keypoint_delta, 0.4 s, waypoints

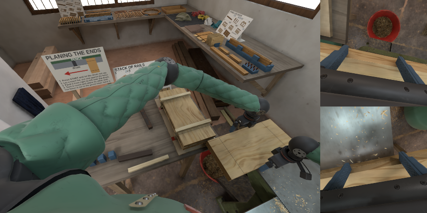R 557 705 213, 0 100 -1, -95 0 -33, 110. L 481 705 430, -1 100 1, 94 0 33, 110. Base. Head 16 49. Camera 1580, -1 76 65, 100 1 0

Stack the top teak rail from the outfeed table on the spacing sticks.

R489456520500499503500500503 L481455497506499501498501496 B500500501 E499499
